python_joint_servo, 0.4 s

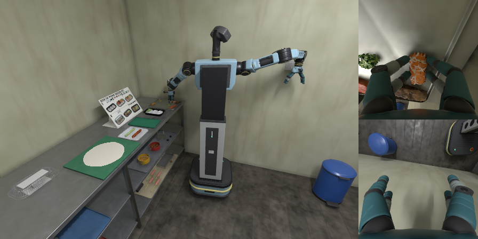R joints 47 125 -62 85 -66 83 55, 215 -671 1133, 0 0 -100, 0 100 0, 112, tips 19 -66 131, 19 66 131, -19 66 131, -19 -66 131. L joints 28 42 -13 51 -137 81 -15, 473 520 820, 0 1 -100, 100 4 0, 32, tips 19 23 131, 19 -25 131, -19 -24 131, -19 24 131. Torso joints 791. Base. Camera -1449 -35 1576, 87 21 -45, 21 -98 -5
right.servo_j([0.820, 2.173, -1.087, 1.487, -1.157, 1.448, 0.960])
right.gripper.move(0.112)
right.move_thumb(0.019, -0.066, 0.131)
right.move_index(0.019, 0.066, 0.131)
right.move_middle(-0.019, 0.066, 0.131)
right.move_ring(-0.019, -0.066, 0.131)
left.servo_j([0.496, 0.725, -0.224, 0.885, -2.394, 1.408, -0.260])
left.gripper.move(0.032)
left.move_thumb(0.019, 0.023, 0.131)
left.move_index(0.019, -0.025, 0.131)
left.move_middle(-0.019, -0.024, 0.131)
left.move_ring(-0.019, 0.024, 0.131)
torso.move(0.791)
base.move(0.000, 0.000, 0.000)

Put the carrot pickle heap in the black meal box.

right.servo_j([0.822, 2.175, -1.088, 1.488, -1.157, 1.447, 0.959])
left.servo_j([0.334, 0.844, -0.103, 1.188, -2.313, 1.538, -0.042])
left.gripper.move(0.017)
left.move_thumb(0.019, 0.015, 0.129)
left.move_index(0.019, -0.012, 0.127)
left.move_middle(-0.019, -0.011, 0.127)
left.move_ring(-0.019, 0.012, 0.127)
